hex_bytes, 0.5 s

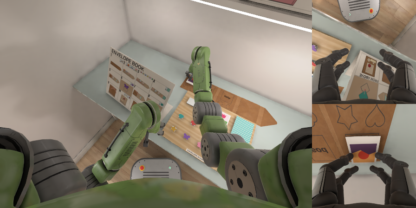R 274 649 594, 19 94 29, -83 0 55, 51, tips 18 -32 147, 18 34 147, -18 22 145, -18 -22 145. L -26 590 195, 2 99 15, -99 0 15, 74, tips 18 45 147, 18 -45 147, -18 -45 147, -18 45 147. Base. Head 0 60. Camera 682, 0 87 50, 100 0 0

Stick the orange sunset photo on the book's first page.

84C7E98B37FA8027E5B798008008008008008008008008008008008008048047FE80080080069B800800800800800800800800800800800800800800800800800
